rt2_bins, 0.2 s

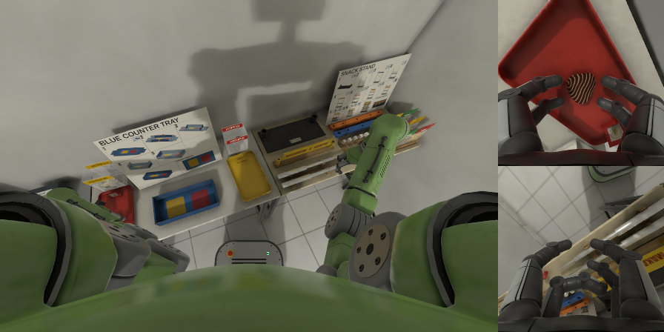R 429 -398 161, 0 0 -100, 26 97 0, 26, tips 18 -21 146, 18 22 146, -18 17 145, -18 22 97. L 257 589 17, 0 0 -100, 36 93 0, 52, tips 18 35 138, 18 -33 135, -18 -33 136, -18 33 136. Base. Head 0 62. Camera 96 1 813, 47 0 -88, 0 -100 0

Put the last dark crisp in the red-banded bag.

0 128 128 128 128 128 128 201 128 128 128 128 128 128 128 128 128 128 128 128 128 128 122 128 128 127 155 128 125 124 128 128 128 128 128 128 128 128 128 128 128 128 128 128
